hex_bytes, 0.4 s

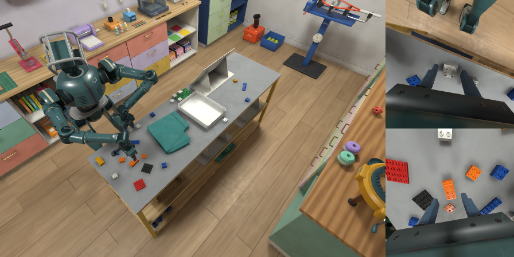R -391 1228 699, 1 100 1, -80 0 60, 54. L -464 1286 970, -1 100 0, 55 0 83, 54. Base. Camera 2114, 1 80 60, 100 -1 0

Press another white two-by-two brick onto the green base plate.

8008008008008008008147F6800833800800800815800800800
